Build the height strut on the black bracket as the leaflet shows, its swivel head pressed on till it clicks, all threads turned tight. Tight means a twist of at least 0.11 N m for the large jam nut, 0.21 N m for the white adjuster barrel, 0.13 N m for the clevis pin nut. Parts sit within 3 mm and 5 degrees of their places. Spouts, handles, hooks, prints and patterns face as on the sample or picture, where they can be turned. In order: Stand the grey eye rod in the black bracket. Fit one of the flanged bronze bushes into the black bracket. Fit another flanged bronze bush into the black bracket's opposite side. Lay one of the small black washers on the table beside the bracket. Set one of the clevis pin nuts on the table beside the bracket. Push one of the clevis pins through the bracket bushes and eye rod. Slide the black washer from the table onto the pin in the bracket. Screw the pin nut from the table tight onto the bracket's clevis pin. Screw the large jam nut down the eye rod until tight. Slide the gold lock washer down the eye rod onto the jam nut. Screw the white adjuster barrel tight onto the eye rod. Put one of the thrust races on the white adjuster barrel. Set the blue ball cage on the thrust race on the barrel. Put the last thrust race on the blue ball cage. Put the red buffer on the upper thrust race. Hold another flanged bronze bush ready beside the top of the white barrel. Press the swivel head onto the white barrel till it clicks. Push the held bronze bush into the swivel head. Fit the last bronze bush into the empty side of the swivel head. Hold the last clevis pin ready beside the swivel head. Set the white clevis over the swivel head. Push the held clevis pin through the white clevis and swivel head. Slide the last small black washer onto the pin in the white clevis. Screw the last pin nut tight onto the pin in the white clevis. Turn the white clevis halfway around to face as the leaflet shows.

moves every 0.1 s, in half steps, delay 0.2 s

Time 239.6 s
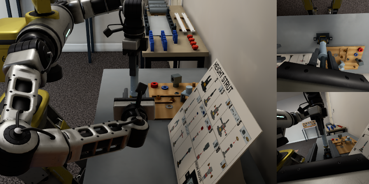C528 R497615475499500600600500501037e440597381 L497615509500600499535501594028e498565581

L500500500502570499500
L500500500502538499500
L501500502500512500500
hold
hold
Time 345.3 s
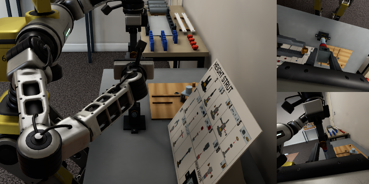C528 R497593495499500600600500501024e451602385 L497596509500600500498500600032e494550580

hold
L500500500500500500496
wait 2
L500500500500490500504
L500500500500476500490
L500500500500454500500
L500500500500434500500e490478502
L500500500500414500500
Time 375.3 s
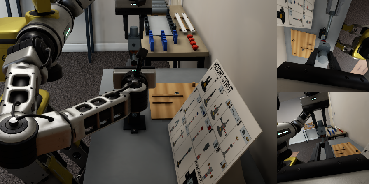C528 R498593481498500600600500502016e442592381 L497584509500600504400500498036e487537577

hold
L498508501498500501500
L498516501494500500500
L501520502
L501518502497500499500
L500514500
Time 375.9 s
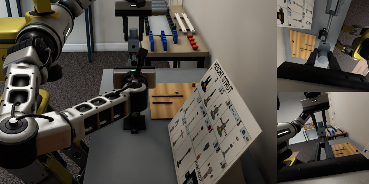C528 R498593481498500600600500502016e442592381 L497586509500600501400500498036e488538579

L500510500
hold
L500502500
hold
hold
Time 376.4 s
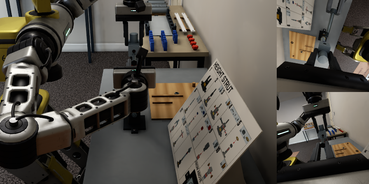C528 R498593481498500600600500502016e442592381 L497590509500600500400500498036e489540580

R500500506
R500500511
R499498513
R501498513
R501500508
hold
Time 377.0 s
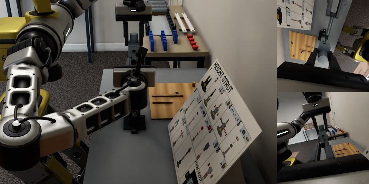C528 R497593483498500600600500502016e443594381 L497590509500600500400500498036e489540580

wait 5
R501498502
R500498506
R502498510
R502498510
R500500511
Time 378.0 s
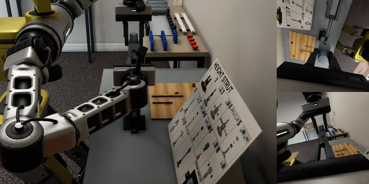C528 R497593484498500600600500502016e444595382 L497590509500600500400500498036e489540580

R500500511
R500500511
R500500511
R500500511
R500500511
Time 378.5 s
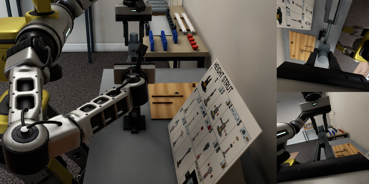C528 R498593487498500600600500502016e446598383 L497590509500600500400500498036e489540580

R500500511
R500500511
R502500510
R502500510
R500500511
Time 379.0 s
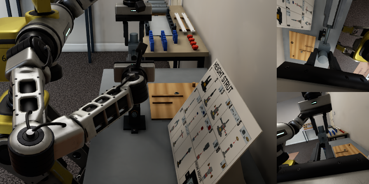C528 R497593490498500600600500502016e448600384 L497590509500600500400500498036e489540580

R500500511
R500500511
R499500509
R499500509
R500500511
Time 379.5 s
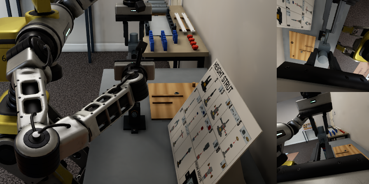C528 R498593493498500600600500502016e451601385 L497590509500600500400500498036e489540580

R500500511
R500500511
R500500511
R502500510
R502500510
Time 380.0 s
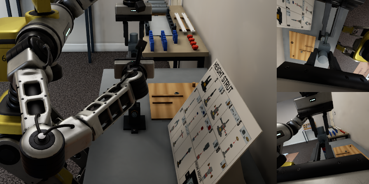C528 R497593496498500600600500502016e453603386 L497590509500600500400500498036e489540580

R502500510
R500500511
R500500511
R500500511
R500500511
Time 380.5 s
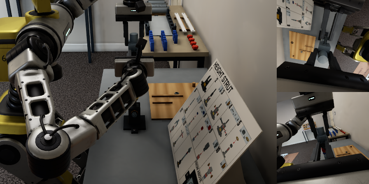C528 R497593499498500600600500502016e455604387 L497590509500600500400500498036e489540580

R500500511
R502500510
R501500508
hold
hold
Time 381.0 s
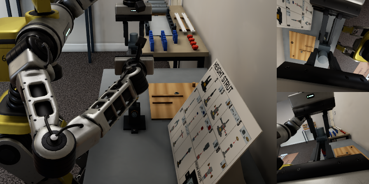C528 R497593502498500600600500502016e458605389 L497590509500600500400500498036e489540580

L500498500
hold
hold
hold
L500500500500500500513
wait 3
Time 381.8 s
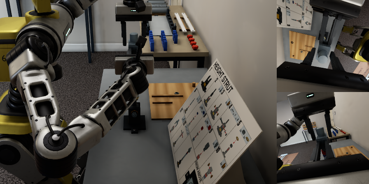C528 R497593502498500600600500502016e458605389 L497590509500600500400500498049e489540580

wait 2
L500490500
L500476500
L499454498
L500436500500500500486
L500430500
L505440502
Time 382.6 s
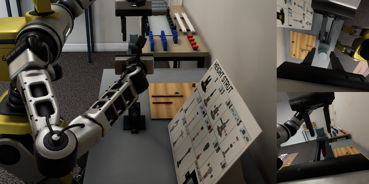C528 R497593502498500600600500502016e458605389 L497584509500600500400500498049e488538580

L518468508
L534498517
L552530525
L565554529
L572572532e518540525
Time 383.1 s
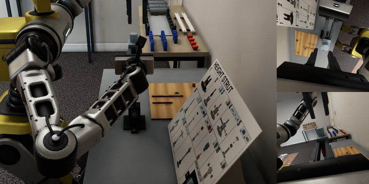C528 R497593502498500600600500502016e458605389 L501572511500600500400500498035e486535579

L576582535e518544525
L576588535e521552522
L576590535e520552518
L573590534e518550512
L571590535e517550506
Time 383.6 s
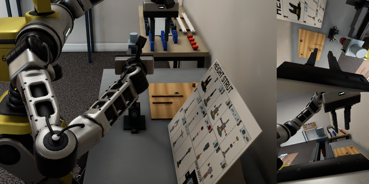C528 R497593502498500600600500502016e458605389 L521592520500600500400500498035e491547585

L571592535e516550502
L573592534
L572590532
L572590530
L572592532
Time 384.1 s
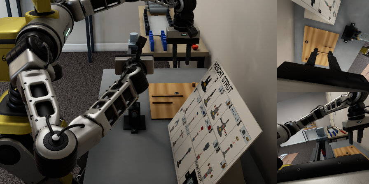C528 R497593502498500600600500502016e458605389 L539615529500600500400500498035e496561586

L570590531
L562582528
L554570524
L541552516
L524536508
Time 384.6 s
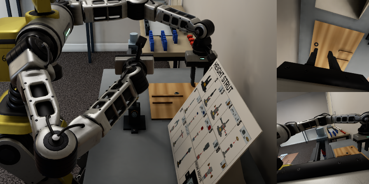C528 R497593502498500600600500502016e458605389 L558641538500600500400500498035e500577578

L513524501
L506518500
L501512497
L499504498
hold
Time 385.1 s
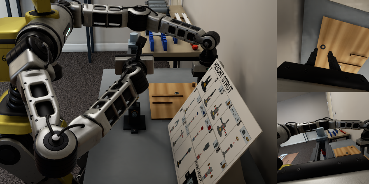C528 R497593502498500600600500502016e458605389 L566653542500600500400500498035e501585570

hold
hold
L500506500498500501493
L500514500
L500528500
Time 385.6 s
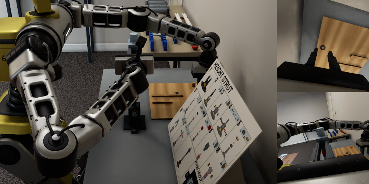C528 R497593502498500600600500502016e458605389 L566654541500600500400500498035e501585570

L500536500
L500536500
L500528500
L500520500
L500512500
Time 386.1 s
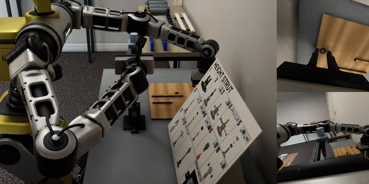C528 R497593502498500600600500502016e458605389 L566661542500600500400500498028e501589568

hold
hold
L500504500
L500506500
hold
hold
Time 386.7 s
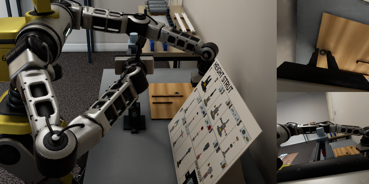C528 R497593502498500600600500502016e458605389 L566664542500600500400500498028e501591566

L500504500500500500473
L500502500
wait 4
L500490500
L498480501
L493474498496500500500
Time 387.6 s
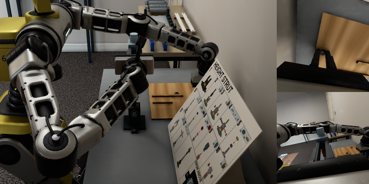C528 R497593502498500600600500502016e458605389 L566664541500600500400500498020e501591566

L485470495491500499500
L470462490479500502500
L451450485467500502500
L432438479455500500500
L419426473448500499500e450484626
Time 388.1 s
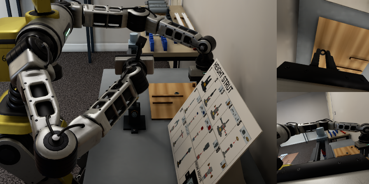C528 R497593502498500600600500502016e458605389 L562656540500600492400500498020e500586578

L412418472442500501500e441492615
L408414471439502502500
L408414471438502500500
L406414474438500500500
L406412474439500502500
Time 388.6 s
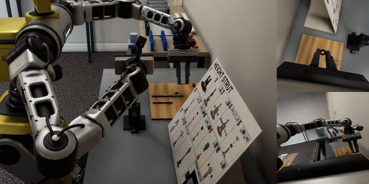C528 R497593502498500600600500502016e458606389 L543638534502587451400501498020e486583610

L407410476436502501500
L410408477436502501500
L410408479438500500500
L417418480444500500500
L430428484451500500500
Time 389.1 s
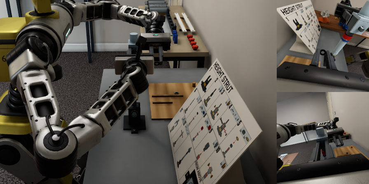C528 R497593502498500600600500502016e458605389 L515611526501540409400500499020e464590628

L448446488463500499500
L467464491475500501500
L483482489485500501500
L496494489
L499498492
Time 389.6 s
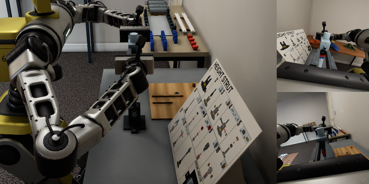C528 R497593502498500600600500502016e458605389 L498594522502502400400500498020e451595633

Le503492501
hold
hold
hold
hold
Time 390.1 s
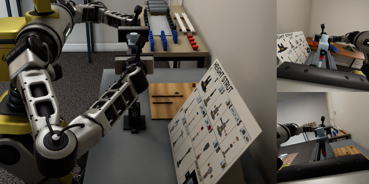C528 R497593502498500600600500502016e458605389 L497593520502500400400500498020e452595633

hold
L500502496
L503502490
L502500489
L500500489
L501500491
L501500491
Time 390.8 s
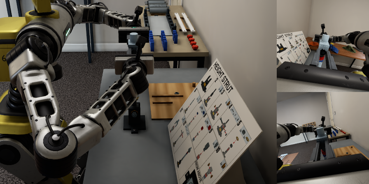C528 R497593502498500600600500502016e458605389 L497593519502500400400500498020e453596632

R499500503
hold
hold
L500502496
L502502493
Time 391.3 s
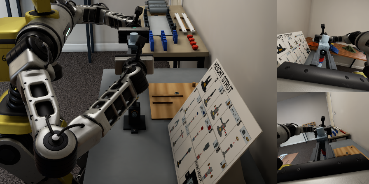C528 R497593502499500600600500501016e458605389 L497593517502500400400500498020e455596631

L502502493
L500502494
L500502496
hold
hold
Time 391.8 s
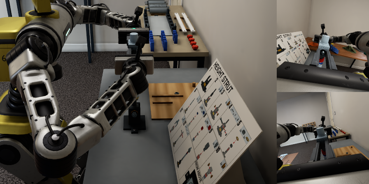C528 R497593502499500600600500501016e458605389 L497593516502500400400500498020e456597631

L501502497500500500510
L501502497500500500509
hold
hold
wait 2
L498500507
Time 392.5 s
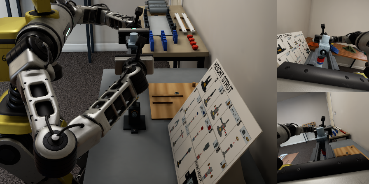C528 R497593502499500600600500501016e458605389 L497593516502500400400500498029e456597630

L500502517502500499500
L505506524506500498500
L510514526510500498497
L524532529523500498500
L538552537539502496500
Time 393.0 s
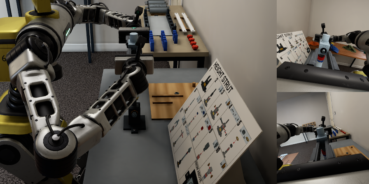C528 R497593503498500600600500502016e458605389 L498594519502502400400500498029e453596632

L552572546555502494500
L565586557566502494500
L571594563570504492500
L573596566574504493500
L572594569574506493500e565474464
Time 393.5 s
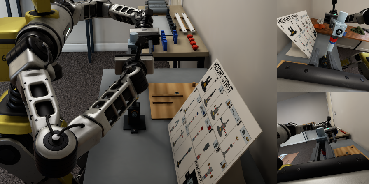C528 R497593503498500600600500502016e458605389 L507607529501535406400504500026e457589631

L572590569574508493500
L572590569573508495500
L569586568571508496500
L560576561563508497500
L549562550553506499500
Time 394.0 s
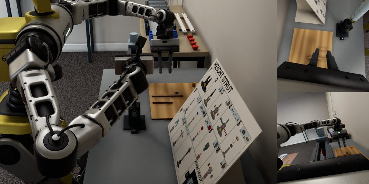C528 R497593503498500600600500502016e458605389 L527633548500587451401506510026e475583621

L534544534538506498500
L521532520521504498500
L508526510508502499500
L503522501
L499514498
